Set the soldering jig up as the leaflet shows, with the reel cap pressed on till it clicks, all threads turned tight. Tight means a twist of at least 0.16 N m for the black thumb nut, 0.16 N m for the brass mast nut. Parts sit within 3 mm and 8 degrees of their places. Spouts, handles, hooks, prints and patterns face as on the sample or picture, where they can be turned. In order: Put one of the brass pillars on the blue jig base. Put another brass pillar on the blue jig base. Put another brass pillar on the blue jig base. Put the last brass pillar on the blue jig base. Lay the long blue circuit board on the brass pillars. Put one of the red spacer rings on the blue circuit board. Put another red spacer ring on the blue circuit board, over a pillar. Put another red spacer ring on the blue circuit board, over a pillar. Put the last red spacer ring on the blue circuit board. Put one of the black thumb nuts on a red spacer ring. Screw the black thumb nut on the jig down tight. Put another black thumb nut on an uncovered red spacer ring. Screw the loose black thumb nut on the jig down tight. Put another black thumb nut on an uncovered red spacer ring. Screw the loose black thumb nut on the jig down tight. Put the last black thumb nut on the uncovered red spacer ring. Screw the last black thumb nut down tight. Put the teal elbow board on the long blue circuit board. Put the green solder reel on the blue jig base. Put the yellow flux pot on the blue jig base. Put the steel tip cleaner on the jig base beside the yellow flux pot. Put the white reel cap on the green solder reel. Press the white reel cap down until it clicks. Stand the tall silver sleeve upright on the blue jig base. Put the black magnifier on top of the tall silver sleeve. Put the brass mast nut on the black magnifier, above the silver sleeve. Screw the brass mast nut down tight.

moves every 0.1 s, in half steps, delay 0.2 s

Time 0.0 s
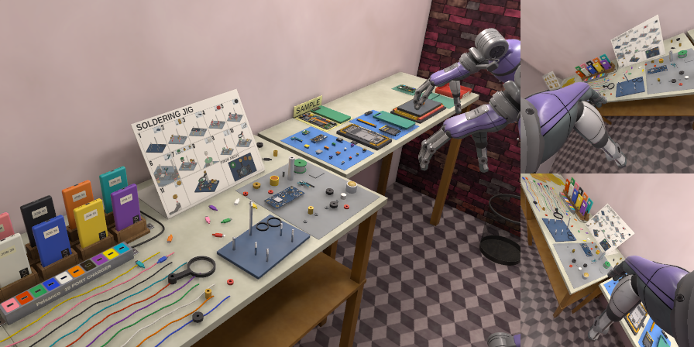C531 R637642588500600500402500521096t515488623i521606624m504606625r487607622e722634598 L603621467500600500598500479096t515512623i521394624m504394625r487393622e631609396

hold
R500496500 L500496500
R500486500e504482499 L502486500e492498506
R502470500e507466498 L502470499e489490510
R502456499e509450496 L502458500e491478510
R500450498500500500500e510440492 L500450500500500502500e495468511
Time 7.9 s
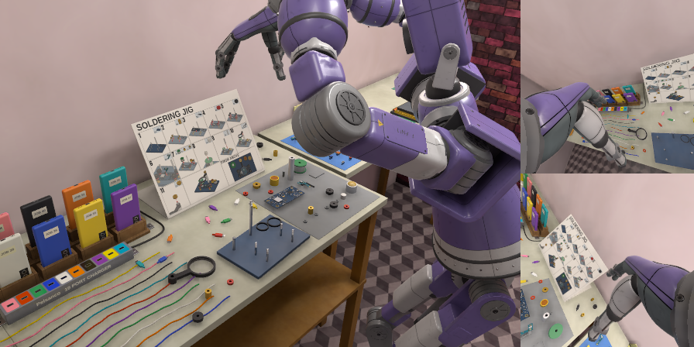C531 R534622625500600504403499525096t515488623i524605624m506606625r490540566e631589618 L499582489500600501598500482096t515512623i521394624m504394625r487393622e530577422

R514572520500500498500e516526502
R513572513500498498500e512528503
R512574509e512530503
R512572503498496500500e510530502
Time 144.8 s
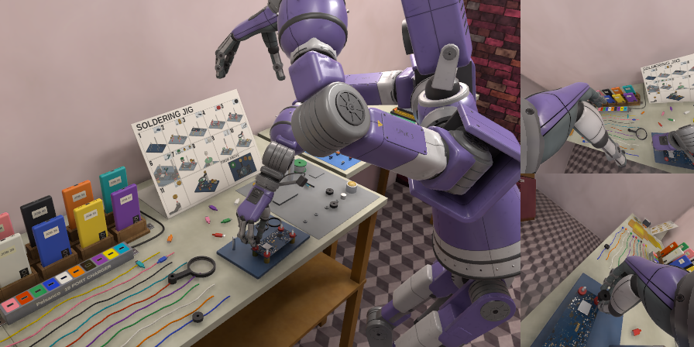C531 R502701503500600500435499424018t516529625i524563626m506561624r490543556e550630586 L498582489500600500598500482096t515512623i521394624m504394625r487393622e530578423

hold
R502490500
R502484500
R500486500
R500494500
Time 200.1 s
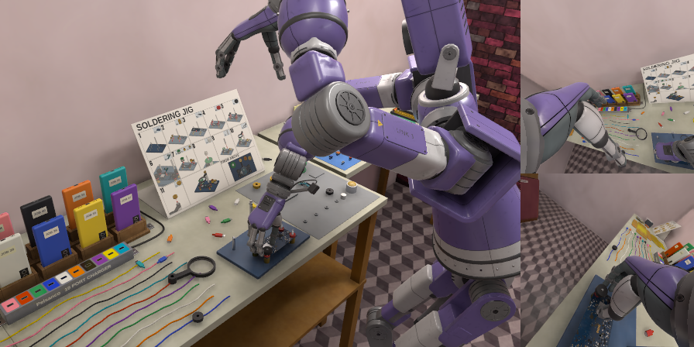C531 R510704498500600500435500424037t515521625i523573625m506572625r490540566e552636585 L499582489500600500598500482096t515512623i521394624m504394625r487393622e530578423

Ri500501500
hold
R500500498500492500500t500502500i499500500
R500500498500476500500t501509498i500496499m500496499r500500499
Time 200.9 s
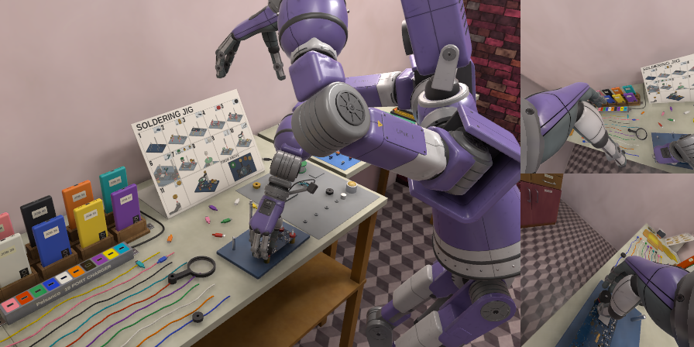C531 R511705496500600500457500410030t515525624i524571625m506571625r490540566e547630582 L499582489500600500598500482096t515512623i521394624m504394625r487393622e530578423

R498498500500432500500t500497500i500499500m500500501r501500500e498532481
R502500499500428500500t500498500
R502500500500422500500
R500498500498432500500t500504501i500496501m500495500
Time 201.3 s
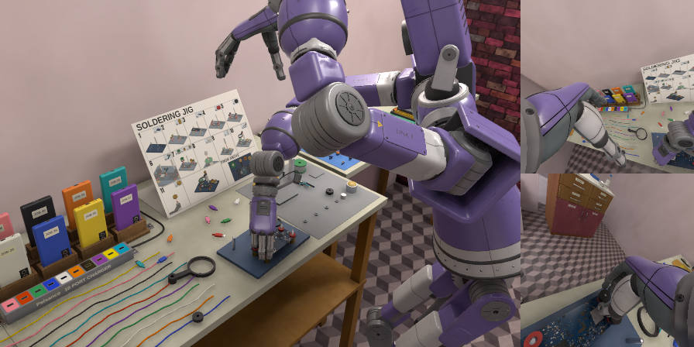C531 R510705496500600500496500400029t515526624i524570625m506570625r490540566e546630579 L498583489500600500598500482096t515512623i521394624m504394625r487393622e530578423

R502500499498460500500t500510500i500490500
R500500500t500509500i500493500m500494500
Rt500502500i500493500m500494500
Rt500499500i500499500m500494500
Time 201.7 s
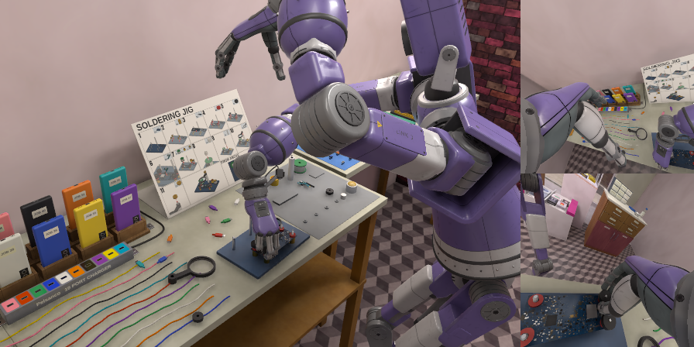C531 R510704496500600499533499406021t515529625i524564626m506566626r491540566e544636572 L498582488500600500598500482096t515512623i521394624m504394625r487393622e530578423

Rt501510497i499493498m500496498r499500499
Rt502522493i498489496m499493496r499500497
hold
Rt502522493i498489496m500492496r500500497
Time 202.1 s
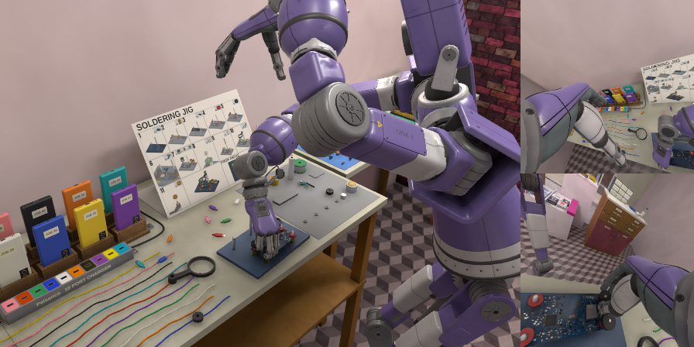C531 R510704496500600500533500406019t515529625i524562626m506563626r490540565e544636572 L499582488500600500598500482096t515512623i521394624m504394625r487393622e530578423

R500500500500506500500r500500497
R500500500500514500500i498488496
R500500500500528500500r500500497
R500500500502542500500
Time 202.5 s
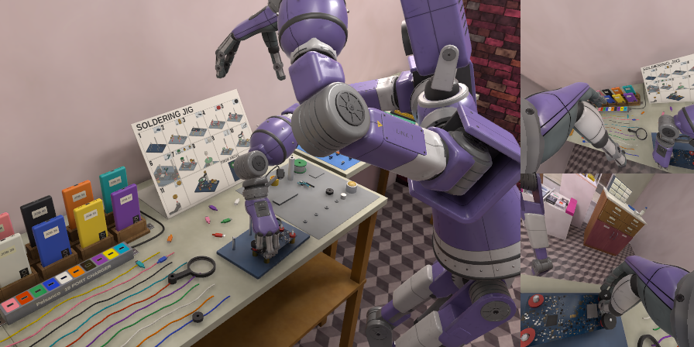C531 R510704496500600500530500405017t515531624i524562626m506563625r490540561e544636572 L498582489500600500598500482096t515512623i521394624m504394625r487393622e530578423

R500500500502554500500m499492497r500501497e509476531
R498500500500558500500t503522492
R498500500500558500500t504525491i497487496m499490496r500501498
R500500500500558500500t504527489i497485494m500489495r500501498
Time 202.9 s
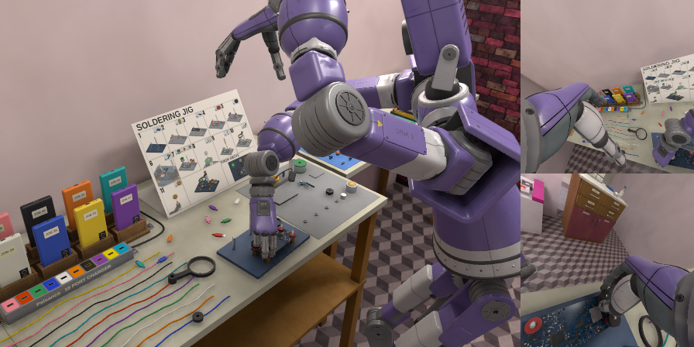C531 R510704496500600501500501400017t514531624i524562626m506563625r490541558e546633577 L499582489500600500598500482096t515512623i521394624m504394625r487393622e530578423

R500500500500558500500t503528488i497484494
R500500500498558500500t503528489r500501499
R500500498498558500500r500501499
R499500498500558500500
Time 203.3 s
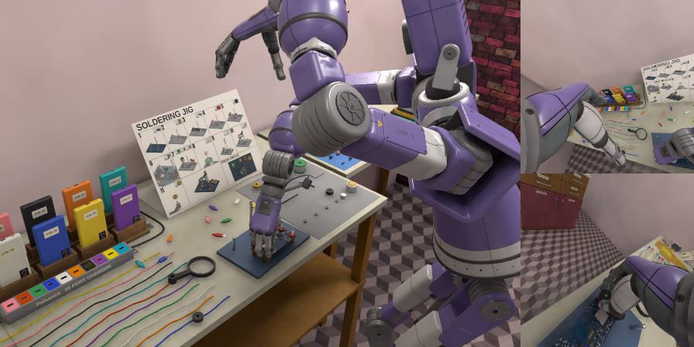C531 R510705496500600501460501408016t515531624i525562625m506562625r490542556e547628581 L498582489500600500598500482096t515512623i521394624m504394625r487393622e530578423

R498500500500560500500
R498500500500560500500e513544491
R498500500500562502500
R498498500500560502500
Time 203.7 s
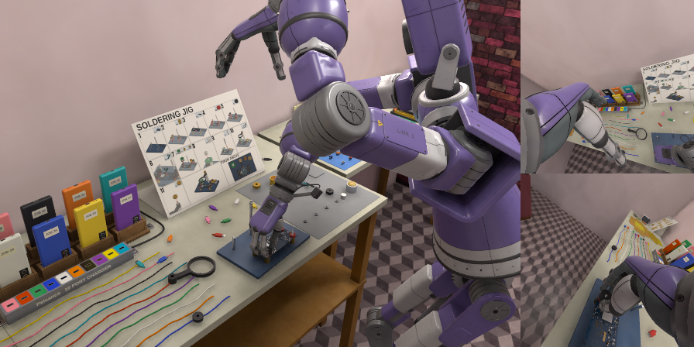C531 R511705496501600500423500436016t514531624i525562625m506562625r490543555e551639582 L499582489500600500598500482096t515512623i521394624m504394625r487393622e530578423

R496498499500558500500t506528489
R496500499502558500500e495530462
R498498500502548500500
R498498500500526500500
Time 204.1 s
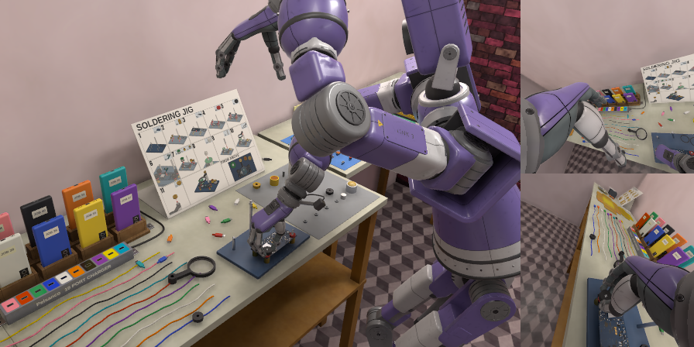C531 R511705496500600500405500468016t514531624i525561625m506562625r490543555e552645579 L499582489500600500598500482096t515512623i521394624m504394625r487393622e530578423

hold
hold
R496498499502500500500
hold
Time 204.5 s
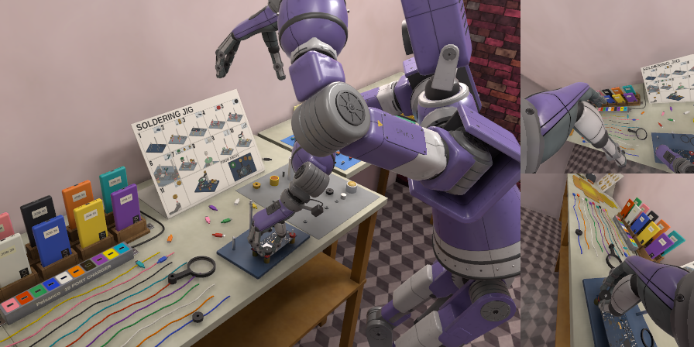C531 R511704496500600499401500484016t515531624i525562625m506562625r490543555e552648575 L499582489500600500598500482096t515512623i521394624m504394625r487393622e530578423

hold
R500500500500500500500
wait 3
R500500500
hold
Rt506529488
hold
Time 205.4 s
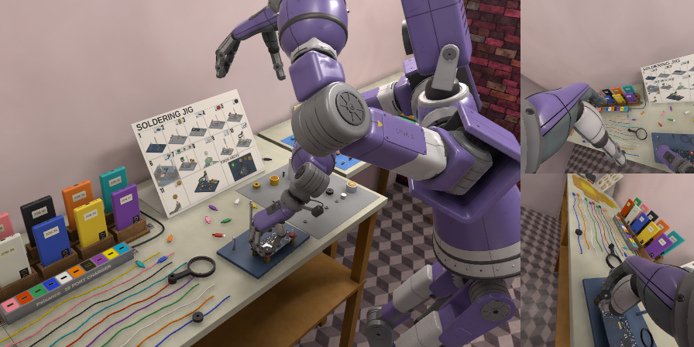C531 R511705496500600500401500484016t515531624i525562625m506562625r490543555e552648574 L499582489500600500598500482096t515512623i521394624m504394625r487393622e530578423

Rt505522492i497488496m499492497
R498500500500502500500t501508498i499496499m500497499
Rt500499500i500501500m500501500
Rt500499500i500501500
R500500500500492500500t500499500i500502500m500502500
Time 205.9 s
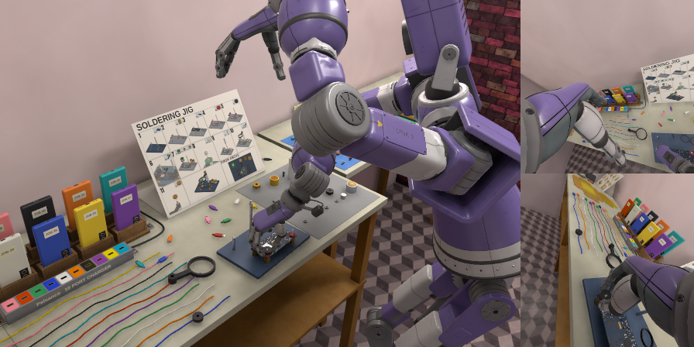C531 R511705496500600500401500484017t515531624i525562626m506562625r490543555e552648574 L499582489500600500598500482096t515512623i521394624m504394625r487393622e530578423

R500500500500458500500t500499500i500502500m500503500
R500500500500424500500t500495500i500506500m500506500r500499502e499454545
R500500500500406500500t500494500m500507500r500499505
R502500500500402498500i499504500m500504501r500498508
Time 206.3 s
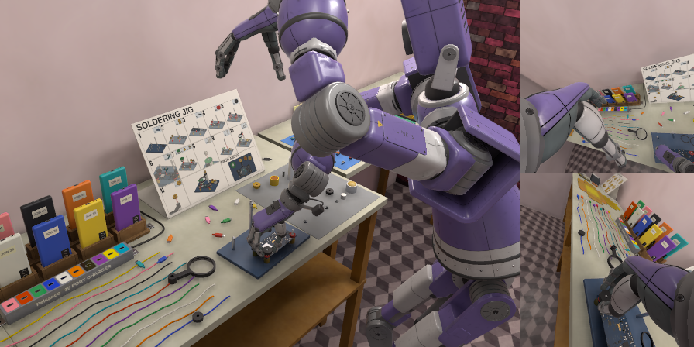C531 R510705496500600500404500474022t515528625i525564626m506565625r490543555e552647576 L498582488500600500598500482096t515512623i521394624m504394625r487393622e530578423

R502500500500410498500t500499500r500498507
R500498500498424500500m500499500r500499505
R498498501498428500500r500500503
R498498501498434500500
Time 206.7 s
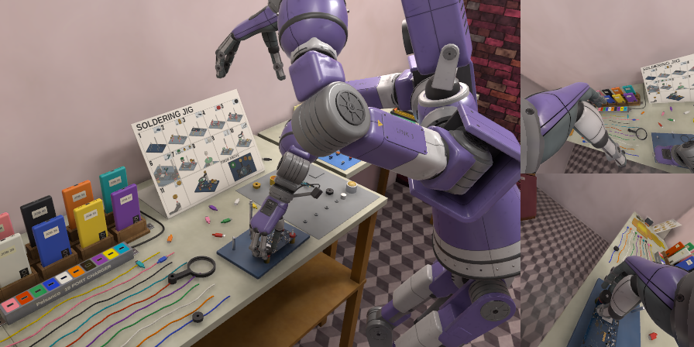C531 R511705496500600501439501421033t514523625i524569626m506571626r490541563e549634583 L498582489500600500598500482096t515512623i521394624m504394625r487393622e530578423

R496498499500436500500
R500500500500432500500e499538479
R502500500500420500500
R502500500498418500500t500504500i500496500m500497500
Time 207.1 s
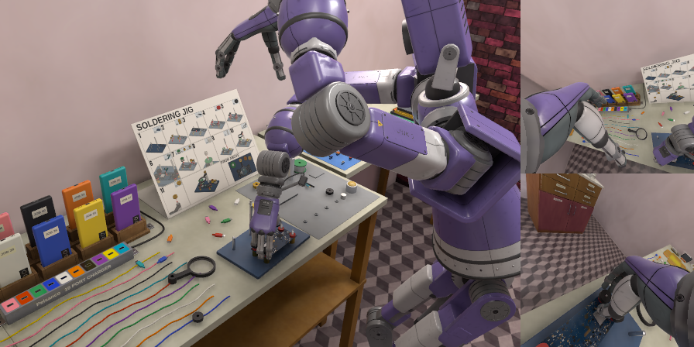C531 R510705497500600501482501402031t515523625i524569626m506570625r490541566e545627579 L498582489500600500598500482096t515512623i521394624m504394625r487393622e530578423

R500498498498446500500t500506500i500494500m500491500
R500500498t500506500i500494500m500493500
Rt500506500i500494500m500495500
Rt500501499i500498499m500499499
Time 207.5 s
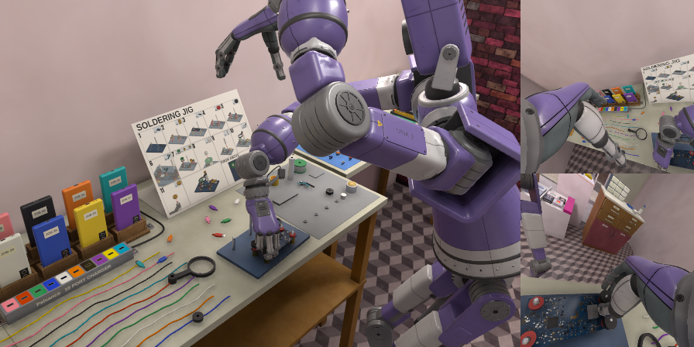C531 R510704496500600500533500405023t515528625i524565626m506565625r490541566e544635572 L498582488500600500598500482096t515512623i521394624m504394625r487393622e530578423

Rt501512496i499494498m500494497r500500499
Rt503521492i498490496m500489495r500500497
Rt502520494i498491497
Rr500500497
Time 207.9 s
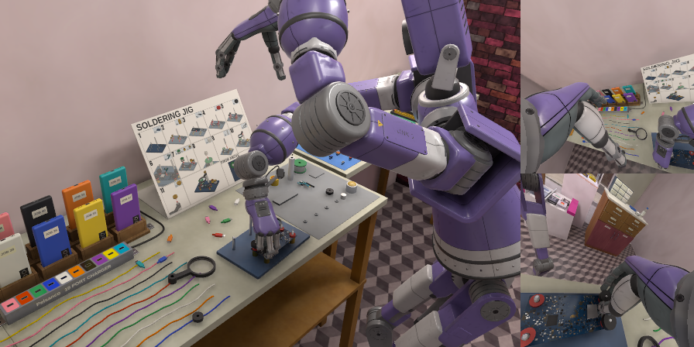C531 R511704496500600500533500405019t515529624i524563625m506564625r490541565e544634572 L499582489500600500598500482096t515512623i521394624m504394625r487393622e530578423

R500498500500504500500r500500497
R500498500500512500500t502518494
R500498500500522500500r500501497
R500500500500538500500
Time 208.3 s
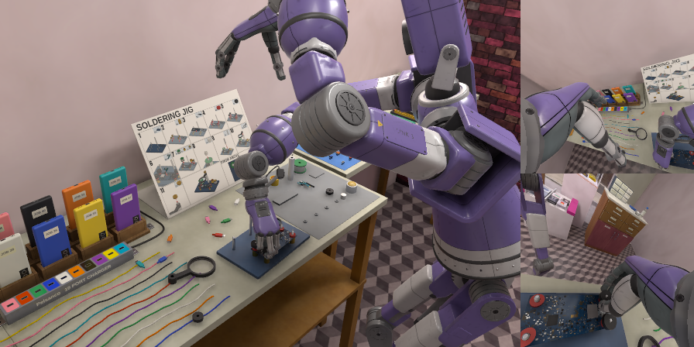C531 R511704496500600500532500405017t515531624i524562625m507564625r490541562e544634572 L499582489500600500598500482096t515512623i521394624m504394625r487393622e530578423

R500500500500552500500e507478532
R500500500500556500500r500501497
R498500500500558500500
R498500501500560500500
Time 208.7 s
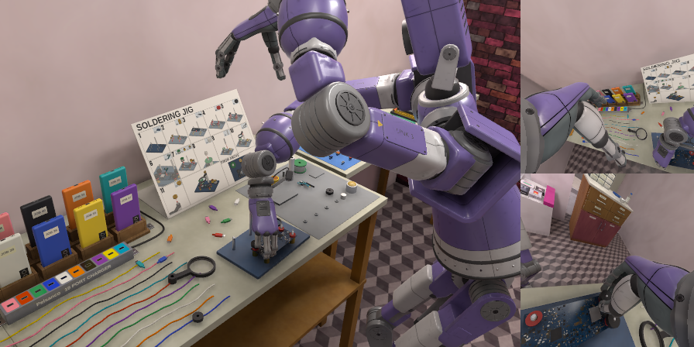C531 R511704496500600500508500400017t515531624i524562625m507564625r490542559e546632577 L499582489500600500598500482096t515512623i521394624m504394625r487393622e530578423

R500500500500558500500
R500500500500558500500t503521493i498490497m499488495r500501499
R500500500500558500500t504518494i499492498m499489496
R498500500500560500500
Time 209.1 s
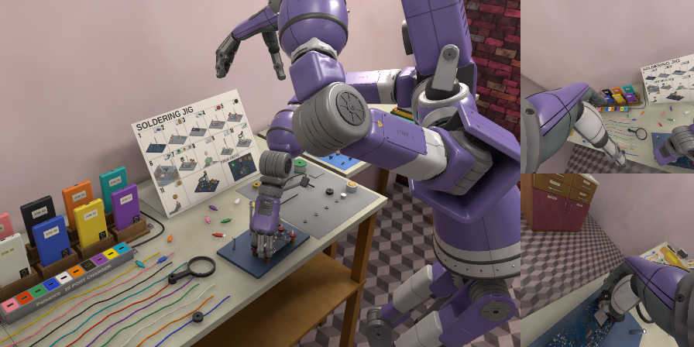C531 R511705496500600501463501407017t513531624i524561625m507564625r490542556e546627581 L499582488500600500598500482096t515512623i521394624m504394625r487393622e530578423

R498500501500560500500t506519493m499488495
R498498501500560500500t507522492i498491496m499487494
R498498501500558502500t508525491i497489496m499486494
R498498500500558502500t508525490m499485493e507538481
